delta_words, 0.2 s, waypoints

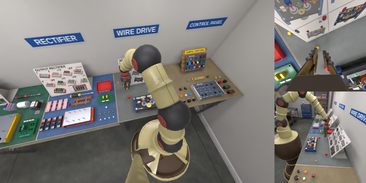R -102 814 536, 1 100 -1, 99 -1 -15, 19. Base. Camera 1729, 0 86 51, 100 0 0

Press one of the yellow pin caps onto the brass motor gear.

R left 10 down 16 away 11 ccw 1 B500500500
